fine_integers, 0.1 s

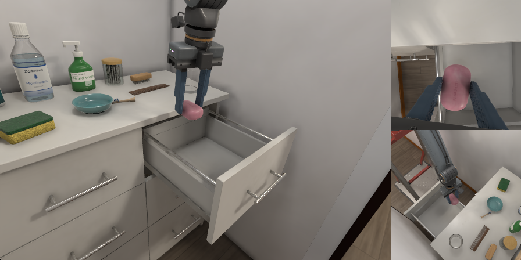R 633 -92 263, 13 -3 -99, -19 -98 0, 54. Camera 248 284 492, 60 -63 -49, -70 -71 7
63260,-9182,26262,31031,-3050,2050,5362

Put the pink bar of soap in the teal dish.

66556,-5887,28845,31146,-2164,1879,4406
